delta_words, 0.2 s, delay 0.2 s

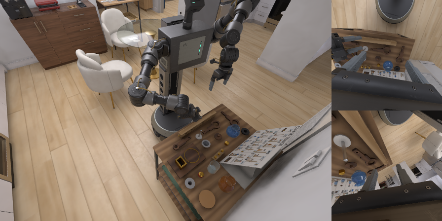R 233 788 634, 48 71 52, -48 -28 83, 52. L 344 617 726, 0 100 0, 87 0 50, 110. Base. Camera 953, 2 77 64, 100 -2 0

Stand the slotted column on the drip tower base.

R right 39 down 57 away 21 tipnear 16 ccw 6 tipleft 7 L right 0
